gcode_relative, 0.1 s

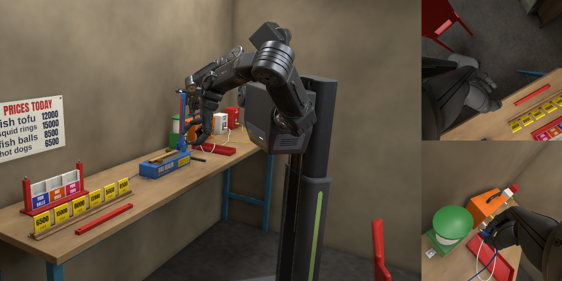R 209 -740 212, 8 -4 -100, -52 -85 0, 7, tips 13 29 104, 19 49 105, 7 48 105, -9 36 47, -18 36 43. L 412 104 302, 71 -34 -61, 45 -45 77, 26, tips 12 -20 105, 20 -59 105, 5 -58 105, -9 -34 56, -18 -33 50. Base. Camera 680 1319 627, -27 -93 -26, -96 26 4

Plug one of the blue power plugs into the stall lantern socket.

T1 G91 G1 X-6.8 Y12.4 Z-23.5 A-0.1 B0.0 C-2.6 S0.0
T2 G91 G1 X0.0 Y0.0 Z0.0 A0.0 B0.0 C0.0 S26.2
